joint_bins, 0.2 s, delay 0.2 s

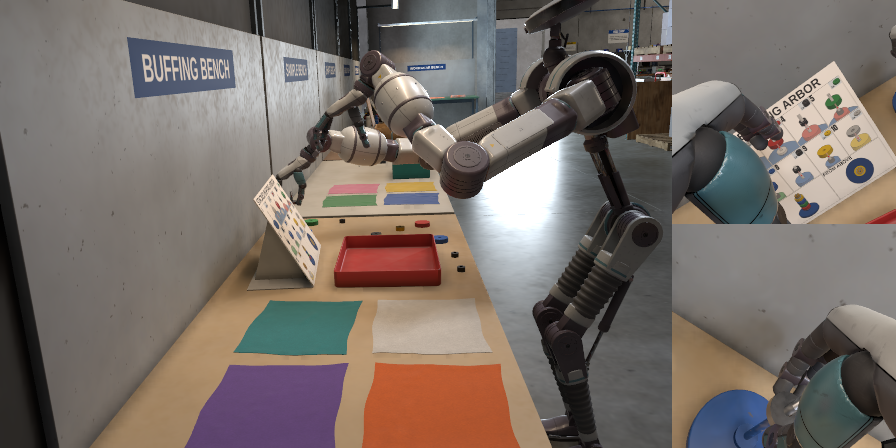R joints 82 14 -37 56 27 -69 21, 1006 -154 137, -1 -1 -100, 100 1 -1, 31, tips 22 32 153, 30 82 154, 6 83 154. L joints 85 32 -39 106 42 -104 42, 776 151 376, 0 0 -100, -100 0 0, 119, tips 22 14 152, 30 -130 154, 6 -130 154. Torso joints 488. Base. Camera 614 2005 586, 10 -96 -24, -99 -9 -5

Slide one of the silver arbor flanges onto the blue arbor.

127 128 128 127 128 130 128 34 128 128 128 128 128 128 128 128 128 128 128 128 128 128 128 128 255 128 128 128 128 128 128 128 128 128 128 128 128 128
